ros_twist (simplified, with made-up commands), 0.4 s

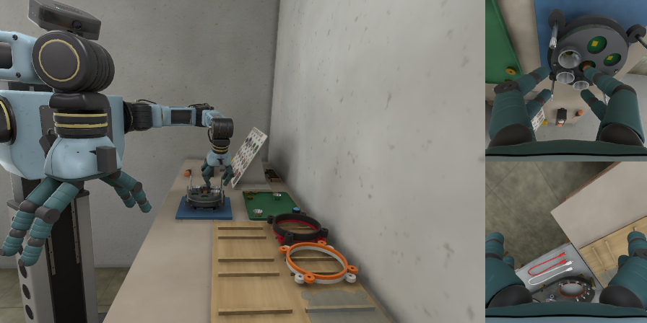R 556 -234 233, 0 0 -100, -7 100 0, 112, tips 19 -85 119, 19 84 120, -19 84 120, -19 -84 120. L 345 361 123, -26 27 -93, -72 -70 0, 46, tips 19 31 131, 19 -31 131, -19 -30 131, -19 30 131. Base. Camera 909 -428 422, -49 84 -23, 86 51 5

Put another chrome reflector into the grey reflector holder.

right_twist: {linear: {x: 0.000, y: 0.000, z: 0.000}, angular: {x: 0.00, y: 0.00, z: 0.00}}
right_gripper: {position: 0.112}
right_thumb: {thumb_x: 0.000, thumb_y: 0.000, thumb_z: 0.000}
right_index: {index_x: 0.000, index_y: 0.000, index_z: 0.000}
right_middle: {middle_x: 0.000, middle_y: 0.000, middle_z: 0.000}
right_ring: {ring_x: 0.000, ring_y: 0.000, ring_z: 0.000}
left_twist: {linear: {x: 0.172, y: 0.051, z: 0.017}, angular: {x: 0.02, y: -0.01, z: 0.60}}
left_gripper: {position: 0.046}
left_thumb: {thumb_x: 0.000, thumb_y: 0.000, thumb_z: 0.000}
left_index: {index_x: 0.000, index_y: 0.000, index_z: 0.000}
left_middle: {middle_x: 0.000, middle_y: 0.000, middle_z: 0.000}
left_ring: {ring_x: 0.000, ring_y: 0.000, ring_z: 0.000}
cmd_vel: {linear: {x: 0.000, y: 0.000}, angular: {z: 0.000}}
